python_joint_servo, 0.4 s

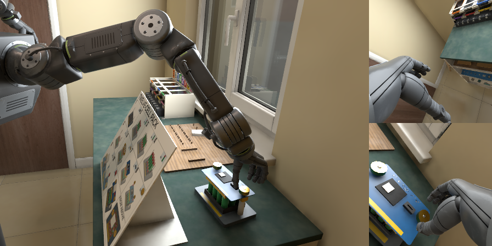R joints 146 62 91 76 -89 -57 -112, 115 -760 116, 0 0 -100, 79 -61 0, 47, tips 12 10 104, 18 67 105, 3 72 105, -10 74 102, -23 68 92. L joints -11 129 31 126 98 -57 59, 446 227 348, 0 0 -100, -100 0 0, 81, tips 13 10 103, 18 -89 104, 3 -90 105, -11 -90 102, -24 -88 86. Torso joints 702. Base. Camera -478 -746 500, 90 24 -38, 28 -96 6
right.servo_j([2.542, 1.082, 1.590, 1.331, -1.562, -0.988, -1.949])
right.gripper.move(0.047)
right.move_thumb(0.012, 0.010, 0.104)
right.move_index(0.018, 0.067, 0.105)
right.move_middle(0.003, 0.072, 0.105)
right.move_ring(-0.010, 0.074, 0.102)
right.move_little(-0.023, 0.068, 0.092)
left.servo_j([-0.196, 2.256, 0.543, 2.199, 1.719, -0.990, 1.038])
left.gripper.move(0.081)
left.move_thumb(0.013, 0.010, 0.103)
left.move_index(0.018, -0.089, 0.104)
left.move_middle(0.003, -0.090, 0.105)
left.move_ring(-0.011, -0.090, 0.102)
left.move_little(-0.024, -0.088, 0.086)
torso.move(0.702)
base.move(0.000, 0.000, 0.000)

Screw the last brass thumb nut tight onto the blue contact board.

right.servo_j([2.571, 1.200, 1.539, 1.108, -1.702, -1.195, -2.055])
right.gripper.move(0.037)
right.move_thumb(0.012, 0.017, 0.104)
right.move_index(0.018, 0.062, 0.105)
right.move_middle(0.003, 0.067, 0.105)
right.move_ring(-0.010, 0.064, 0.102)
right.move_little(-0.023, 0.066, 0.091)
left.servo_j([-0.198, 2.257, 0.543, 2.200, 1.716, -0.989, 1.039])
